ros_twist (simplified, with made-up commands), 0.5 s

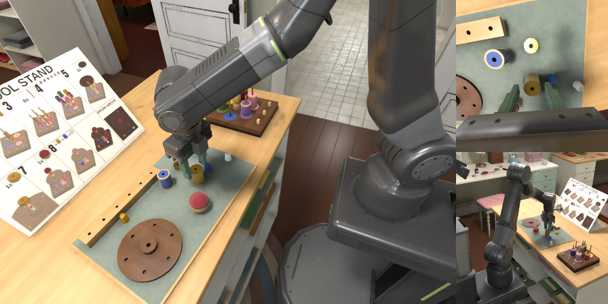R 509 160 61, 0 0 -100, -19 -98 0, 48. Base. Camera 226 498 541, 34 -62 -71, -90 -42 -6

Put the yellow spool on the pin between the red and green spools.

twist: {linear: {x: 0.001, y: -0.001, z: -0.020}, angular: {x: 0.00, y: -0.01, z: 0.00}}
gripper: {position: 0.022}
cmd_vel: {linear: {x: 0.000, y: 0.000}, angular: {z: 0.000}}
